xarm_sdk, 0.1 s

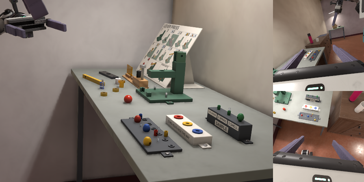R 283 -359 320, 44 -3 -90, -16 -99 -4, 128. L 418 106 246, 19 -98 -7, -97 -18 -14, 128. Base. Camera 141 -971 325, 49 84 -24, 87 -49 6
right.set_servo_cartesian([283.3, -359.4, 319.5, -177.5, -25.8, -10.1])
right.set_gripper_position(850)
left.set_servo_cartesian([417.9, 106.3, 246.2, -116.3, -80.9, -143.0])
left.set_gripper_position(850)
base.move(0.0, 0.0, 0.0)

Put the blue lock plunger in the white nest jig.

right.set_servo_cartesian([284.2, -359.5, 319.0, -177.5, -25.7, -10.1])
left.set_servo_cartesian([418.3, 105.9, 245.9, -116.5, -81.0, -142.8])
base.move(18.9, -0.6, -6.1)
